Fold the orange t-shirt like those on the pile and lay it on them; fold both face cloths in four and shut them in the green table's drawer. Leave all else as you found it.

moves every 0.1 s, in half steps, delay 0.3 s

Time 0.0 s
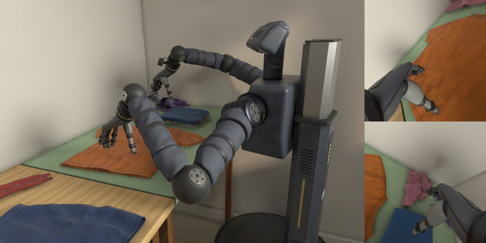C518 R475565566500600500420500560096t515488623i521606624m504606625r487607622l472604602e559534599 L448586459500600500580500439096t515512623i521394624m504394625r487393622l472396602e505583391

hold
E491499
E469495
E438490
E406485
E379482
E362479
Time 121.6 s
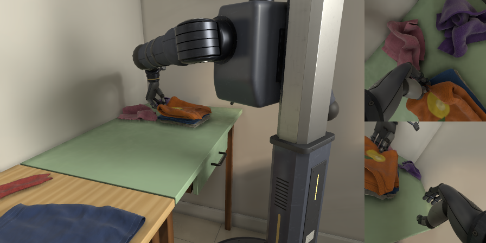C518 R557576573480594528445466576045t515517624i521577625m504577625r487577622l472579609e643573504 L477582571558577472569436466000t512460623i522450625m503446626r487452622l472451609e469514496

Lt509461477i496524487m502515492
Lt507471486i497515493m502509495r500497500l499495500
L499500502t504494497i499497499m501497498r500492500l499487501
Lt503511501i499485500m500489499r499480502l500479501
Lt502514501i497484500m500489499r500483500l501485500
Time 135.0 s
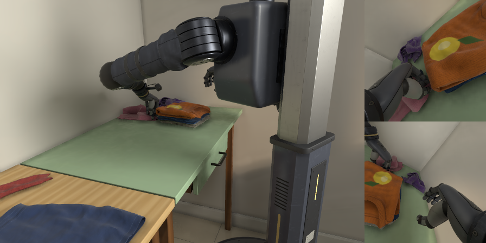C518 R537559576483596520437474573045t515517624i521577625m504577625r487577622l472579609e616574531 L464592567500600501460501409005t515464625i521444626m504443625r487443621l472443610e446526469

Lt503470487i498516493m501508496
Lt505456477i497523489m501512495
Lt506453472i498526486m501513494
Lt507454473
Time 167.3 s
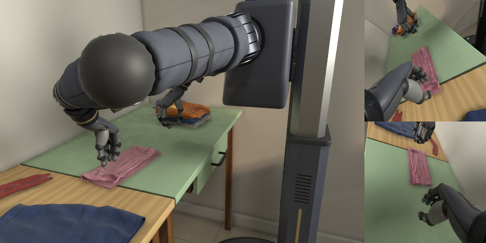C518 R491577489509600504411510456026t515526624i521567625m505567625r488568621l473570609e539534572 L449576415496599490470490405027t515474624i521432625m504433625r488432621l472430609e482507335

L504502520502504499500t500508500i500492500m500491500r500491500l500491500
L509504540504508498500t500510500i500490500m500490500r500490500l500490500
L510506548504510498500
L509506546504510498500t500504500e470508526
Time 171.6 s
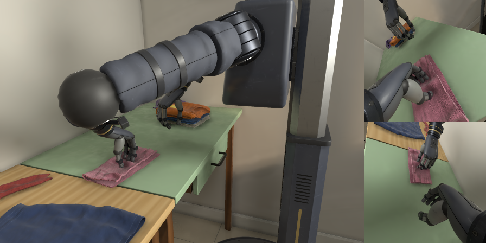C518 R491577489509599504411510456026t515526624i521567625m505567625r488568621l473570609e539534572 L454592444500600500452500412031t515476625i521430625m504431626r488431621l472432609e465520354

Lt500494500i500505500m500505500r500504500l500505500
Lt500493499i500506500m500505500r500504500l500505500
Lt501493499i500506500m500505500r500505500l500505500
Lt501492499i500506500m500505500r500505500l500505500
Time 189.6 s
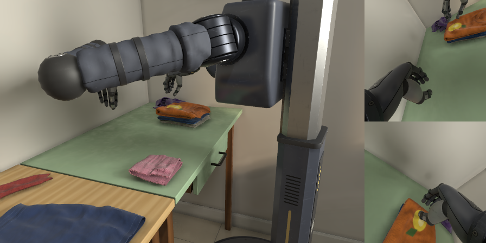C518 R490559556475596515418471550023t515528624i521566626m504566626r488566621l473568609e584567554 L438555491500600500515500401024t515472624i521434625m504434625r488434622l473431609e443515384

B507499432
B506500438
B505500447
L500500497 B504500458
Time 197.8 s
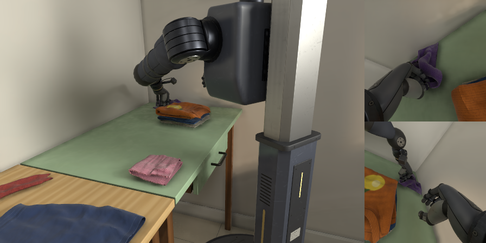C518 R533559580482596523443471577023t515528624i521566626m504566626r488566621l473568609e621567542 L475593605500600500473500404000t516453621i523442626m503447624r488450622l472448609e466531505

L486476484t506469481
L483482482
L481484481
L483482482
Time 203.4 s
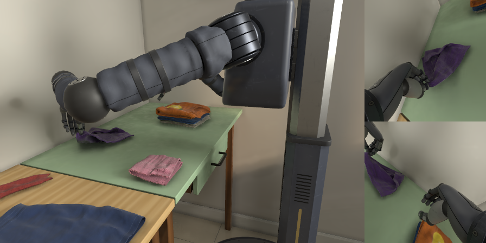C518 R471559535472596509409471530023t515528624i521566626m504566626r488566621l473568609e565567554 L408576473500600500533500406000t515453621i521441626m503448624r488451622l472449609e454526381

hold
hold
R480508478499492494500t500498500i500501500m500501500r500502500l500502500
R457516460497484488500t500496500i500503500m500503500r500504500l500504500
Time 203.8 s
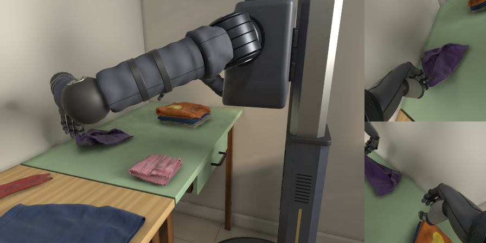C518 R471559535472596509409471530023t515528624i521566626m504566626r488566621l473568609e565567554 L409577470500600500533500406000t515453621i521441626m503448624r488451622l472449609e455526379

R447518453498482486500
R449518452499480487500
R452518453497480488500i500501500
R452518453497482488500 L502498499
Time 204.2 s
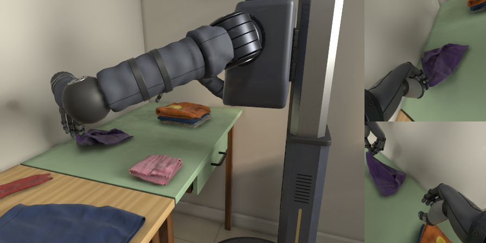C518 R467561531476597506406475525026t515526624i521567626m504567626r488568621l473570609e559567553 L409576471500600500533500406000t515453621i521441626m503448624r488451622l472449609e454526379

R452518453497482488500
R452520453497482488500
R459532459500484489500
R467544468501486491500
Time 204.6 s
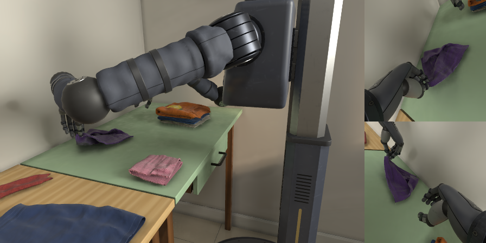C518 R456565520486599502402485512030t515524624i521569626m504569626r488570621l473572609e546566548 L409577471500600499533499406000t515453621i521441626m503448624r488451622l472449609e454526379

R472550470499488494500
R472548470499488494500
R472548470499488494500
R473546472499490494500
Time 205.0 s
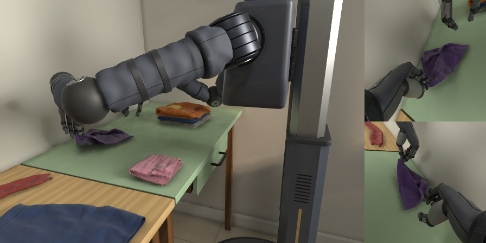C518 R447573511495600501400495499030t515524624i521569626m504569626r488570621l473572609e537564543 L408577470500600500533500406000t515453621i521441626m503448624r488451622l472449609e454526379

R484530483500494496500
hold
hold
hold
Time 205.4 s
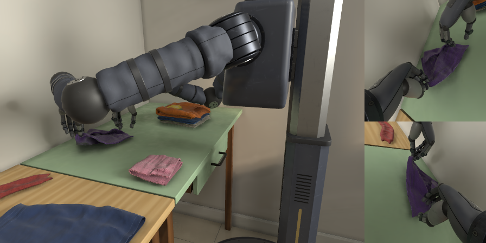C518 R441583505500600500400500491030t515524624i521569626m504569626r488570621l473572609e533565539 L409577470500600499533499406000t515453621i521441626m503448624r488451622l472449609e454526379

hold
Re496482528
Re493464551
Re489456555
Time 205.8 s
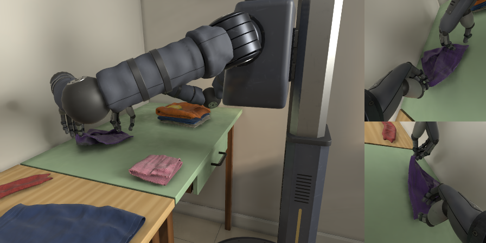C518 R440585504500600500401500489030t515524624i521569626m504569626r488570621l473572609e532565538 L409577470500600499533499406000t515453621i521441626m503448624r488451622l472449609e454526379

Re489454550
Re487452547
Re486450543
Re491462530
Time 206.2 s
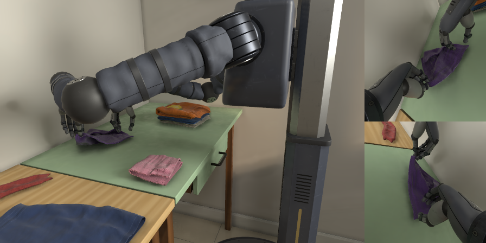C518 R440585504500600501401500490030t515524624i521569626m504569626r488570621l473572609e531558546 L409577470500600500533500406000t515453621i521441626m503448624r488451622l472449609e454526379

hold
hold
hold
R498510501
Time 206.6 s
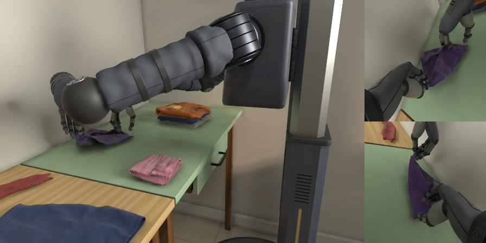C518 R440585504500600500401500490030t515524624i521569626m504569626r488570621l473572609e528549555 L409577470500600500533499406000t515453621i521441626m503448624r488451622l472449609e454526379

R498522501
R500526500498498501500
R500524500
R498518501
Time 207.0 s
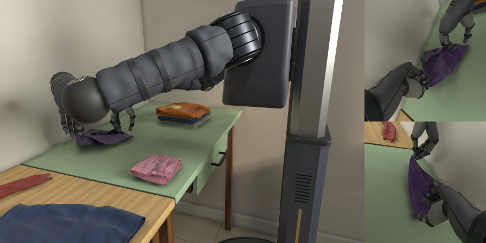C518 R440585504500600500401500490030t515524624i521569626m504569626r488570621l473572609e528549555 L409577470500600500533500406000t515453621i521441626m503448624r488451622l472449609e454526379

R499512498
R500510500
R500510500
R500510500
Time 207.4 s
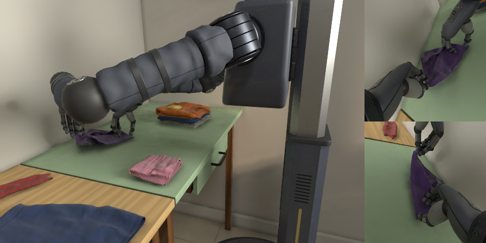C518 R440591504500600499401500489030t515524624i521569626m504569626r488570621l473572609e530550554 L409577470500600499533499406000t515453621i521441626m503448624r488451622l472449609e454526379

R502510499
hold
Rm500501500
hold
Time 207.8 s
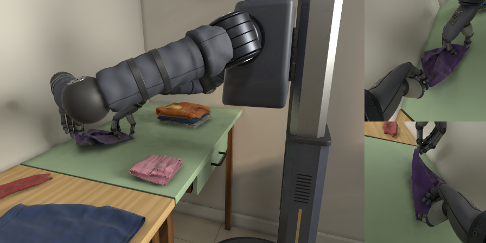C518 R440593504500600499401500489030t515524624i521569625m504569626r488570621l473572609e530551554 L409577470500600500533500406000t515453621i521441626m503448624r488451622l472449609e454526379

hold
R498504501t500504500i500495500m500495500r500496500l500495500
hold
R496504500i500495500r500496500l500495500
Rt500504500i500495500m500495500r500496500l500495500
R497504499i500495500m500496500r500496500l500494500
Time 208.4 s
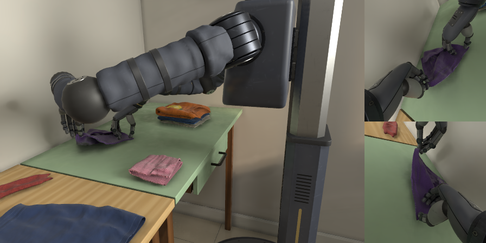C518 R440593504500600499401499489026t515526624i521567626m504567625r488568621l472570609e530552554 L409577470500600500533500406000t515453621i521441626m503448624r488451622l472449609e454526379

R496504500t500504500i500495500m500496500r500496500l500494500
Rt500504500i500494500m500495500r500496500l500494500
R498504501t500504500i500495500r500496500l500494500
R496504500t500504500i500494500m500496500r500496500l500494500
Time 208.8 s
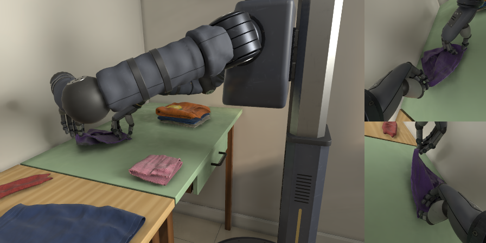C518 R439593504500600499401500489016t515530624i521561626m504561625r488563621l472563609e529551553 L409577470500600500533500406000t515453621i521441626m503448624r488451622l472449609e454526379

Rt500504500i500494500m500495500r500496500l500494500
Rt500505500i500494499r500496500l500494500
R500506500t500505500i500494499m500495500r500496500l500494500
Rt500506500i500494499m500495500r500495500
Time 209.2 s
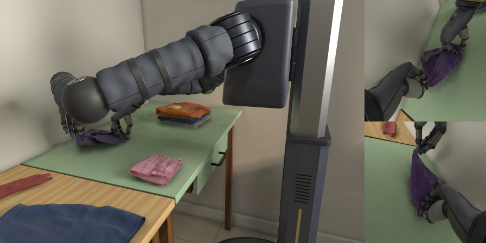C518 R438593504500600499401500489007t515533624i521554626m504556625r488559621l472556610e529551553 L409577470500600500533500406000t515453621i521441626m503448624r488451622l472449609e454526379

Rt500507500m500495500r500495500
Rt500508499m500495500r500495500
Rt501512496i499496498m500497498r500494500
Rt503528488i498487495m501493496r500496500
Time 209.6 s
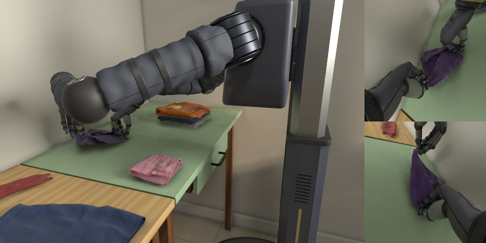C518 R438593504500600499401500489000t515536625i521549625m504551626r488553622l472549610e528551552 L409576470500600500533500406000t515453621i521441626m503448624r488451622l472449609e454526379

Rt506540478i497480490m501489494
Rt507540475i497477488m501489494
hold
Rt508537477i496477487
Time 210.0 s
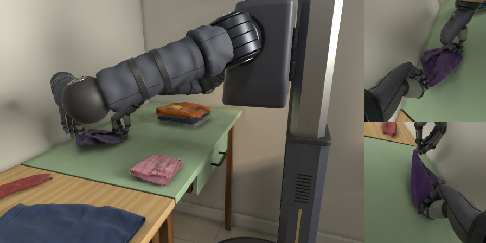C518 R438593504500600499401500489000t513543624i521548625m505548624r488547622l472549610e528551552 L409577470500600500533500406000t515453621i521441626m503448624r488451622l472449609e454526379

Rm502489494
R501500502
R503488503t508535478 L504496498
R505474502m502488494 L506494498500498500500
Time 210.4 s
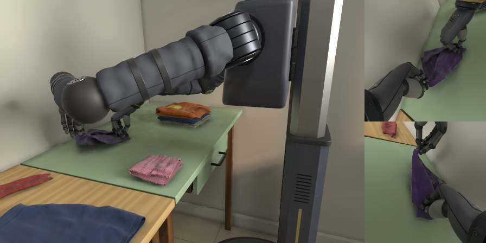C518 R438593504500600499401500489000t513547622i521546624m503548625r488547622l472549610e528551552 L409577470500600500533500406000t515453621i521441626m503448624r488451622l472449609e454526379

R504464500501498502500i496479488 L507492497500496500500
R504462500 L507492497
R504462500500498500500 L507492497500498500500
R505462502t502494502i499504501m499501499r500504500l501503500 L507490497500496500500
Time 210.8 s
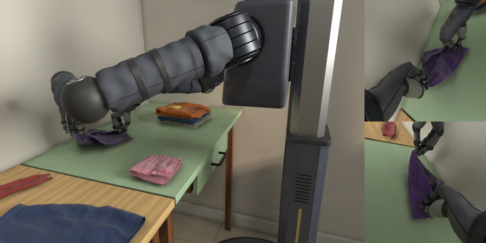C518 R438589504500600500401500489000t513548622i522546624m504549626r488547622l472549610e528550553 L409576470500600500534500406000t515453621i521441626m503448624r488451622l472449609e455526378

R510460504500498500500l501504500e496480517 L514482498
R516458506500496500500t502495502 L522472501500496500500
R520458507t504520491i499488495m500494497 L527468502500494500500
R521456508499496498500i499488495m500495497 L527468502500494500500
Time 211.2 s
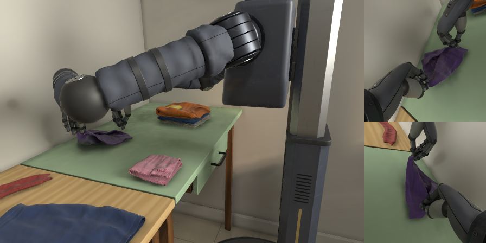C518 R439581504499600500401499487000t513546623i522549625m504550626r488549621l472550610e528548555 L411574469500600499536499407000t515453621i521441626m503448624r488451622l472449609e455525376

R520456507499496498500t502509496i499494498m500497499 L524468501500496500500
R518458507500496500500t501498500i499500500m501500500 L524468501500496500500
R518458507500496500500t501496500i500501500m501500500 L524468501500496500500
R518456507500496500500 L527468502500496500500
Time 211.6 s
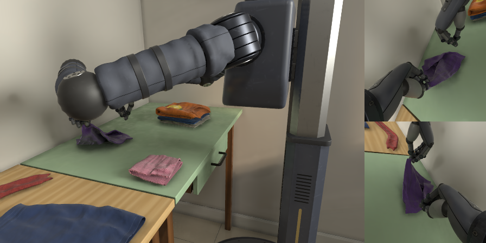C518 R444572506500600500401500484000t513549622i523549625m502550625r488551622l473553610e528544559 L417567470500600500540500408000t515453621i521441626m503448624r488451622l472449609e455523374

R518456507 L527468502500496500500
R520458507500496500500 L526468500500494500500
R523462508 L527468502500494500500
R525464509500496500500 L530468505500496500500
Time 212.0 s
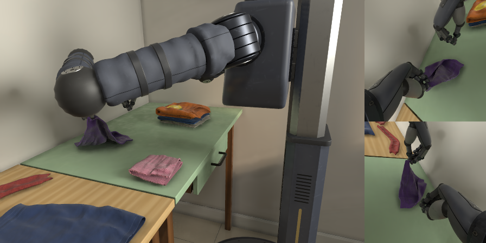C518 R448562508499600500402499482000t513545622i523551625m503551625r488551622l473553610e529540563 L422560470500600500542500409000t515453621i521441626m503448624r488451622l472449609e455520372

R525466509500496500500 L532468504500496500500e497484499
R525466509501496497500 L532468504500494500500e497478497
R525466509501496497500 L531468502499494498500e496484502
R527466506500496500500 L531468502499494498500e496490506
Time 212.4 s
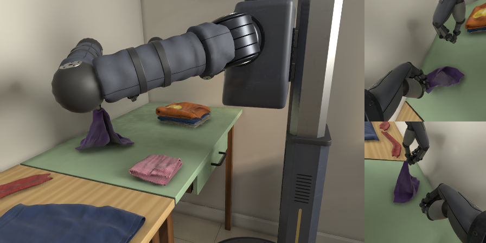C518 R453554509499600500402499479000t513545622i523551625m503551625r488551622l473553610e531537566 L428553471500600500546500411000t515452621i521441626m503448624r488451622l472449609e455518371

R525466509500496500500t500499500 L532468504500494500500e496488506
R525466509 L533468506500494500500e495486504
R527466508500496500500 L532468504500496500500
R527466508m499501500 L532468504500496500500
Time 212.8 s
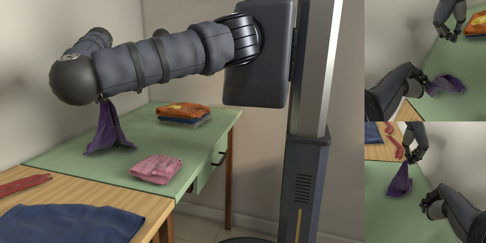C518 R459546511499600500403499476000t513545622i523551625m503551625r488551622l473553610e533533569 L435546471500600500550500413000t515452621i521441626m503447624r488451622l472449609e454515371

R525470509500496500500 L532470504500494500500
R525474507499496498500 L532474504
R525474507499496498500 L531474502500496500500
R525474507m501500500 L531474502499494498500
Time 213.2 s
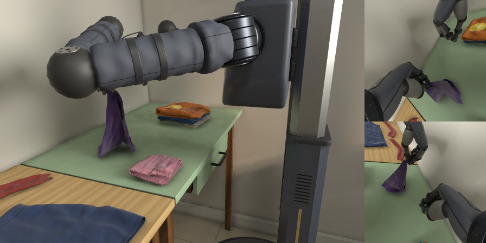C518 R464539513499600500404499474000t513545622i523551625m503551625r488551622l473553610e535529572 L443539472500600500553500415000t515452621i521441626m503447624r488451622l472449609e453511373

R525474507500496500500m501499500 L531474502
R525476509 L534474503498496501500
R525474509500496500500 L534476503498494501500
R523476508 L529476503
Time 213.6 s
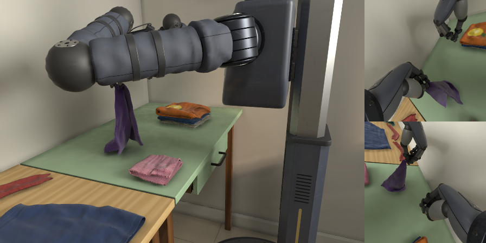C518 R470533514500600500404500471000t513544622i523550625m503552625r488551622l473553610e537527575 L449533473500600500556500417000t515452621i521441626m503447624r488451622l472449609e452509375

R514486503 L518486501500498500500
R504496500t501500500
hold
hold
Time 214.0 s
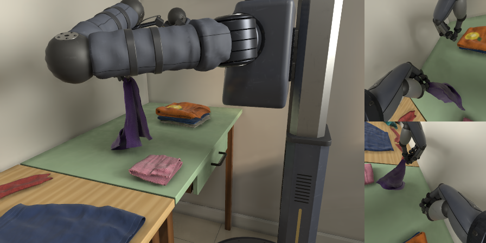C518 R475528516499600500405499469000t513544622i523550625m503551626r488551622l473553610e540524577 L456528473500600500559500419000t515452621i521441626m503447624r488451622l472449609e451505379

hold
hold
L500498500
hold
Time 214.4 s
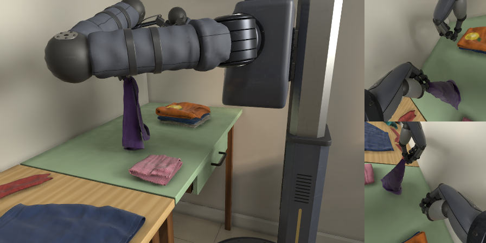C518 R475528516500600500405500469000t513544622i523550625m503551626r488551622l473553610e540523577 L456528473500600500559500419000t515452621i521441626m503447624r488451622l472449609e451505379

Rm500499499
hold
hold
Rt501501500m501499500
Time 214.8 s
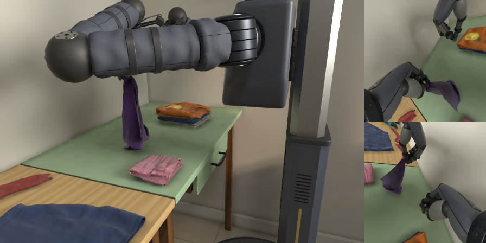C518 R475528516500600500405500469000t513544622i523550625m503551626r488551622l473553610e540523577 L456528473500600500559500419000t515452621i521441626m503447624r488451622l472449609e451505379

hold
hold
Rm500498499
hold
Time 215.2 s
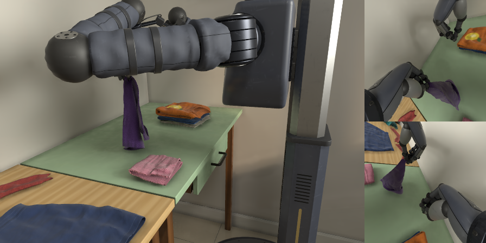C518 R475528516500600500405500469000t513544622i523551625m503551625r488551622l473553610e540523577 L456528473500600500559500419000t515452621i521441626m503447624r488451622l472449609e451505379

hold
hold
hold
hold
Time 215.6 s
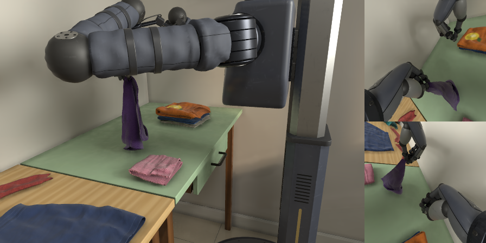C518 R475528516500600500405500469000t513544622i523551625m503551626r488551622l473553610e540523577 L456528473500600500559500419000t515452621i521441626m503447624r488451622l472449609e451505379

hold
hold
hold
hold
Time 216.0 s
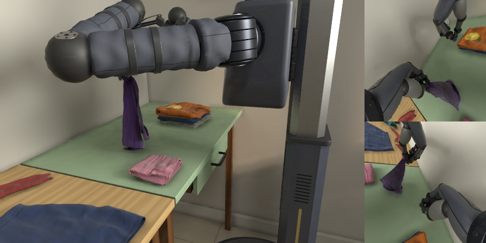C518 R475528516500600500405500469000t513544622i523551625m503551625r488551622l473553610e540523577 L456528473500600500559500419000t515452621i521441626m503447624r488451622l472449609e451505379

hold
hold
hold
hold
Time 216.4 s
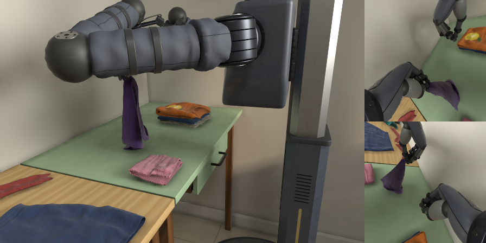C518 R475528516500600500405500469000t513544622i523551625m503551625r488551622l473553610e540523577 L456528473500600500559500419000t515452621i521441626m503447624r488451622l472449609e451505379

hold
hold
hold
hold
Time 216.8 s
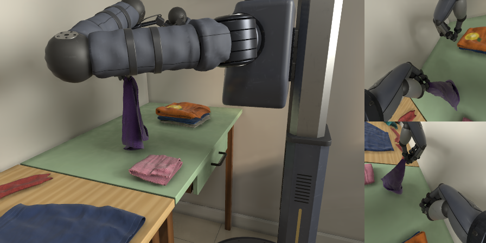C518 R475528516500600500405500469000t513544622i523551625m503551625r488551622l473553610e540523577 L456528473500600500559500419000t515452621i521441626m503447624r488451622l472449609e451505379

hold
hold
hold
hold
